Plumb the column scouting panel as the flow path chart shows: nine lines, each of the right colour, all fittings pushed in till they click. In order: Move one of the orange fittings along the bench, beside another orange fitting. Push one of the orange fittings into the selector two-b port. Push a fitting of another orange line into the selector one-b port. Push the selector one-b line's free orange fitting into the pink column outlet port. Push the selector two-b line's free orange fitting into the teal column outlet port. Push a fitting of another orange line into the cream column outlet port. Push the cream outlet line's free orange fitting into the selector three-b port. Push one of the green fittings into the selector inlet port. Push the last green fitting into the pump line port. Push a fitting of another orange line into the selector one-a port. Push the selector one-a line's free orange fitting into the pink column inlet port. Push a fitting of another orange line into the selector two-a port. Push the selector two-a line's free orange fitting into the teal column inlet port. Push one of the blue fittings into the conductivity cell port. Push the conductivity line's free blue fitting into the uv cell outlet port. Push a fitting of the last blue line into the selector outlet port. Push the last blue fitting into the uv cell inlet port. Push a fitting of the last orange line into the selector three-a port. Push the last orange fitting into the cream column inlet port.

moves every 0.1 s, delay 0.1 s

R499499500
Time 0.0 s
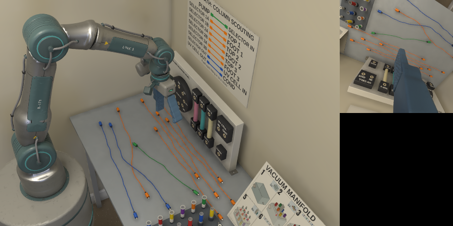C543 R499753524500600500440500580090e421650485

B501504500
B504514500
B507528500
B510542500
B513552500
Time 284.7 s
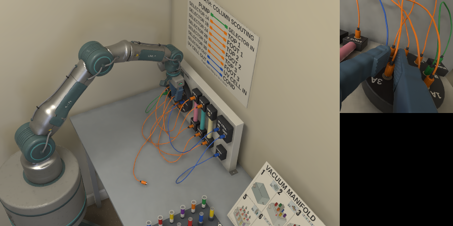C543 R514818616505600503453500588012e438722562

R505498502499500502500
R506498502500499502500
R506498503499499502500
R507498503499500501500
R506497503500500501500
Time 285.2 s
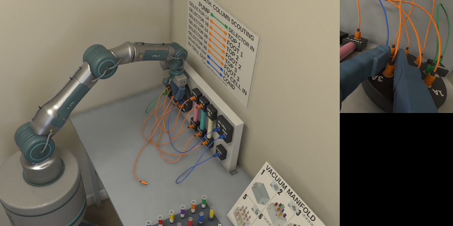C543 R515818617501600500452500588012e440726564

R506496502500500501500
R504496501
R501496500501500498500
hold
hold
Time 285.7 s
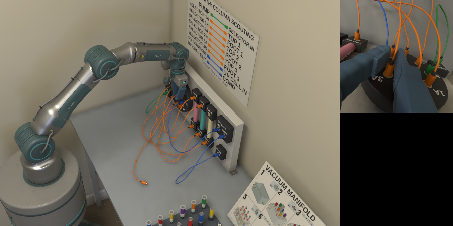C543 R515818617499600499453500588012e441728565

hold
R499498499500500500500
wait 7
R499498499500500500510
R499498499500500500507
hold
hold
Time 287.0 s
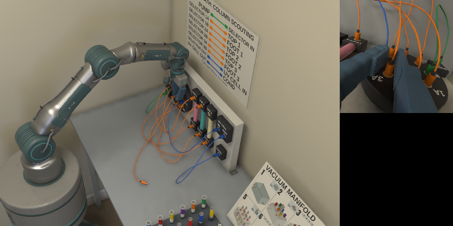C543 R515818617499600499453500588022e441727564

R498498498
R494494497501500499500
R488488494
R477481488
R469481481500500499511
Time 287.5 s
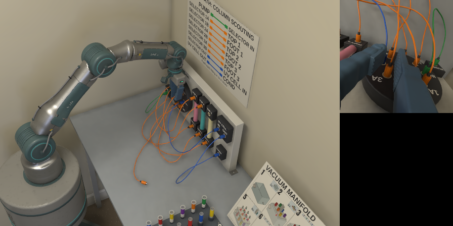C543 R510814614500600500453500588019e436721561

R464486470501501499500
R462494461501504500500
R465502455502510499500
R469509454503515498500
R474515452505517498500
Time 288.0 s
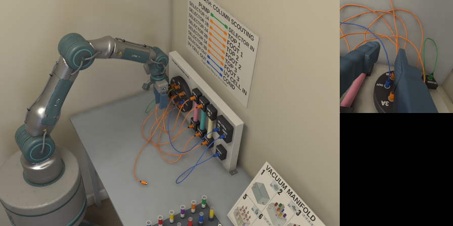C543 R492812594503600504465498594030e420702547

R479519452505518498500
R483522451505519499500
R485524451505519499500
R487525451506519499500
R488525452506519499500
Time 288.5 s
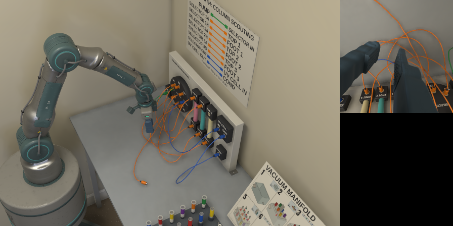C543 R484824571508599512495489599030e414697536

R489526451506518499500
R490525451506518499500
R491524450506518500500
R491523450506518500500
R491523451507518501500
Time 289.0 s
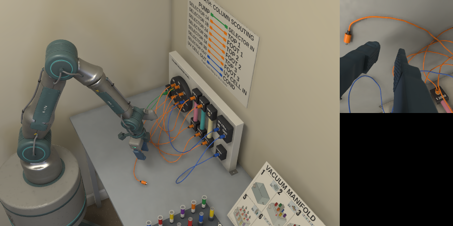C543 R479837545515597521528476593030e416696525

R491522454507518501500
R494522461506517501500
R496521472505514501500
R497518485503508500500
R498513494501504500500
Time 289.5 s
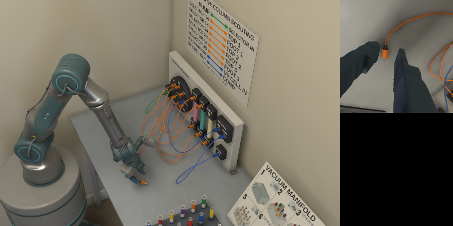C543 R476849524520594528554466577030e426701512

R499506498
hold
hold
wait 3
R499498502
hold
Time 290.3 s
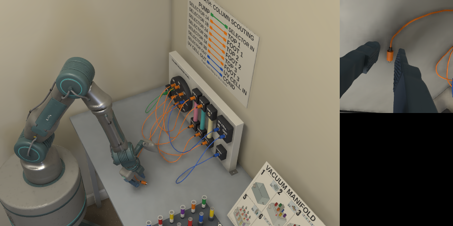C543 R476852524521594528556466576030e429703510

hold
hold
R499505502500495500488
R499510504500491500500
R500513505500491500500
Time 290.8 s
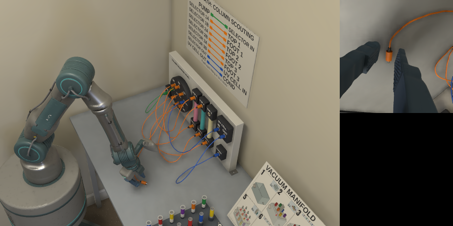C543 R476853524520594528553466577030e430704510

R499512505500493499500
R499511503500496499500
R499509502500498500496
R499507501
R499504501
